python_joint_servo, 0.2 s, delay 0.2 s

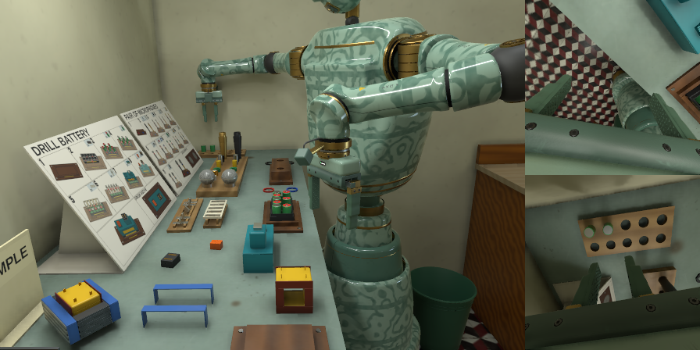R joints 95 106 -91 81 124 -104 122, 258 -699 966, 0 0 -100, -90 43 0, 35. L joints 92 71 -100 126 107 -94 84, 378 310 900, 0 0 -100, 0 -100 0, 110. Torso joints 312. Base. Camera 828 879 1198, -44 -85 -29, -88 47 -3
right.servo_j([1.663, 1.856, -1.594, 1.408, 2.171, -1.814, 2.133])
right.gripper.move(0.035)
left.servo_j([1.600, 1.239, -1.738, 2.198, 1.870, -1.642, 1.473])
left.gripper.move(0.110)
torso.move(0.312)
base.move(0.000, 0.000, 0.000)

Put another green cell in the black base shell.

right.servo_j([1.613, 1.790, -1.775, 1.276, 2.138, -1.533, 2.011])
